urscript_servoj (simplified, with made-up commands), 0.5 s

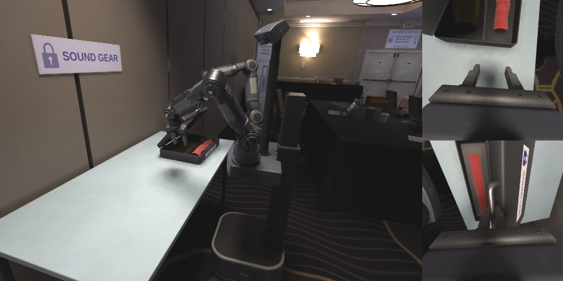R joints -25 12 1 99 -24 72 -52, 420 -129 312, 15 -2 -99, 98 -9 15, 11. L joints 24 27 29 103 -11 55 -86, 442 164 174, -4 -40 -91, -100 9 0, 56. Torso joints 503. Base. Camera -23 1272 615, 23 -91 -33, -97 -26 4
right: servoj([-0.4425, 0.2135, 0.0190, 1.7272, -0.4210, 1.2550, -0.9038])
right: rq_move(231)
left: servoj([0.4246, 0.4773, 0.5088, 1.7950, -0.1945, 0.9662, -1.5025])
left: rq_move(125)
set_torso([0.503])
set_base([0.000, 0.000, 0.0000])

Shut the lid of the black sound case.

right: servoj([-0.4416, 0.1928, 0.0245, 2.1219, -0.4200, 0.9875, -0.7585])
right: rq_move(237)
left: servoj([0.4242, 0.4785, 0.5082, 1.7942, -0.1954, 0.9658, -1.5022])
set_base([0.000, 0.000, -0.0001])
